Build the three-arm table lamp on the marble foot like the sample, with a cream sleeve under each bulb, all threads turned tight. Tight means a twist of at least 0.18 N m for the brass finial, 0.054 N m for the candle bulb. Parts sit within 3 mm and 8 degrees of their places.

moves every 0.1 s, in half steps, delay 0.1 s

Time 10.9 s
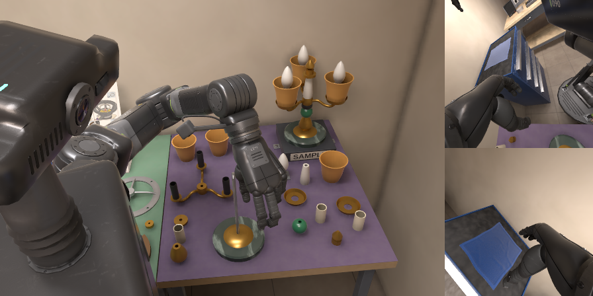C538 R577575225500600500593500537096t515488623i521606624m504606625r487607622l472604602e498573190 L502636372500600500464500593058t515489625i524416626m506416625r490460566l478461560e445621446

L434558533500542500500
L434558533500542500500
L434558533500542500500
L434556531500542500500
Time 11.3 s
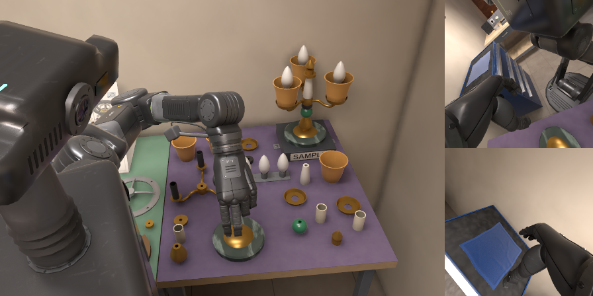C538 R577575225500600500593499537096t515488623i521606624m504606625r487607622l472604602e498573190 L489648378501600500493500600058t515490625i524416626m506416625r490460566l478461560e429620447

L436556531500542502500
L436556533500542502500
L436558533500542500500
L436556531500542500500
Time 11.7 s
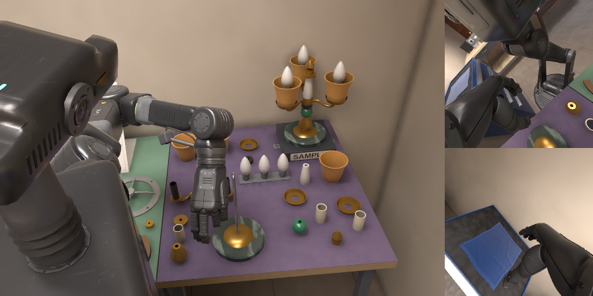C538 R577575225500600500593499537096t515488623i521606624m504606625r487607622l472604602e498573190 L475660384500600500522500598058t515490625i524416626m506416625r490460566l478461560e417615447

L436556531500542500500
L436556533502542500500
L438560532502540500500
L443560528500538500500
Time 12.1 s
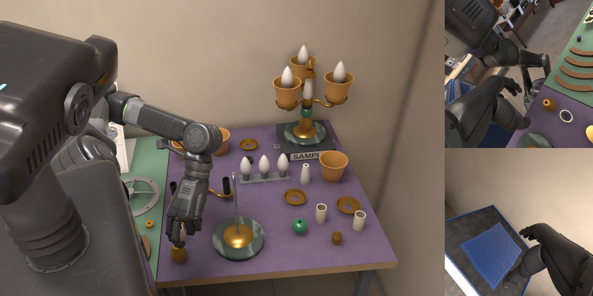C538 R577575225500600500593499537096t515488623i521606624m504606625r487607622l472604602e498573190 L462671390500600500549500587058t515490625i524416626m506416625r490460566l478461560e411610446

L460556520500528500500
L481546512500514500500
L495528506
hold
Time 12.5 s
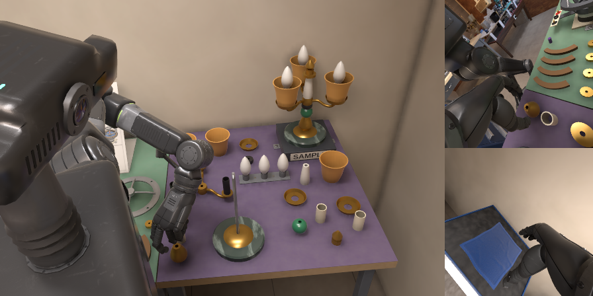C538 R577575225500600500593499537096t515488623i521606624m504606625r487607622l472604602e498573190 L455682394501600500562500578058t515490625i524416626m506416625r490460566l478461560e410611445

hold
L502500500
hold
L502506500
L504518500
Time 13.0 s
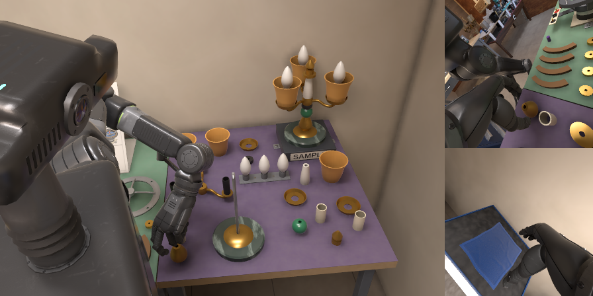C538 R577575225500600500593499537096t515488623i521606624m504606625r487607622l472604602e498573190 L455683394501600500562500578058t515490625i524416626m506416625r490460566l478461560e410611445

L506532501
L504544500
L502548500
L502546502
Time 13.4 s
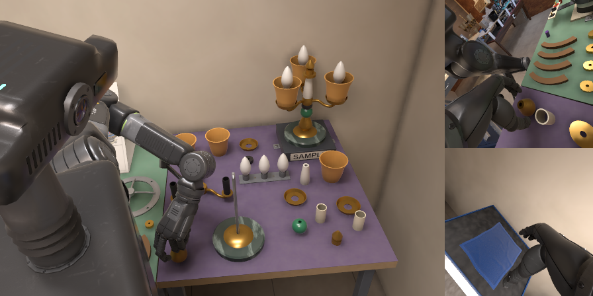C538 R577575225500600500593499537096t515488623i521606624m504606625r487607622l472604602e498573190 L456691393501600500562500578058t515490625i524416626m506416625r490460566l478461560e411617445

L502536502
L502524502
L502514502
hold
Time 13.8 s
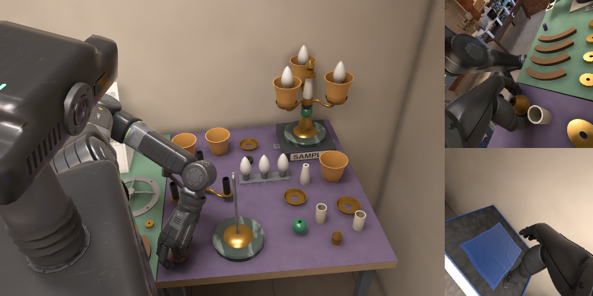C538 R577575225500600500593499537096t515488623i521606624m504606625r487607622l472604602e498573190 L456697394501600500562500578058t515490625i524416626m506416625r490460566l478461560e412620444

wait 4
L502498502
hold
hold
hold
Lt500495500i500504500m500505500
Lt500489500i500510500m500510500
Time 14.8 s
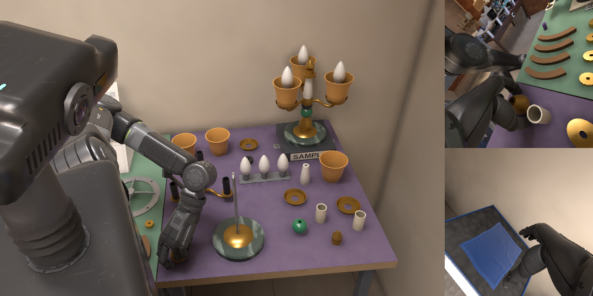C538 R577575225500600500593499537096t515488623i521606624m504606625r487607622l472604602e498573190 L456697394501600500562500578057t515489625i524417626m506417625r490460566l478461560e412620444

Lt500488500i500512500m500512500
Lt500499500i500501500m500501500
Lt500496499i500501499m500502499r500500499l501500499
Lt500491498i499503499m500504499r500500497l501500497
